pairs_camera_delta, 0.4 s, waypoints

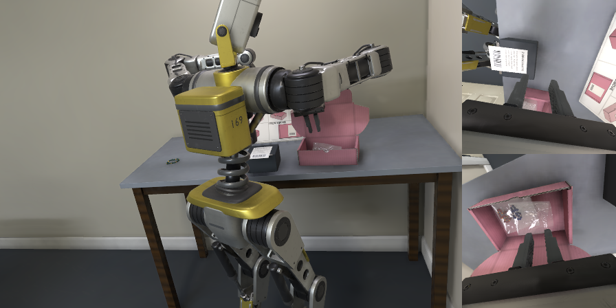R 320 -97 1355, 34 83 45, -90 14 42, 20. L 100 -178 1419, 19 93 32, 35 -37 86, 36. Base. Camera 571, -17 -92 -35

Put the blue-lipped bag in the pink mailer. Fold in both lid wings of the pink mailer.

R: position x=+58 y=-54 z=-39 rotation rx=-7.2 ry=-26.3 rz=-4.9 grip=+16 | L: position x=+46 y=-11 z=+7 | base forward=+0 left=+0 turn_left=+0.0
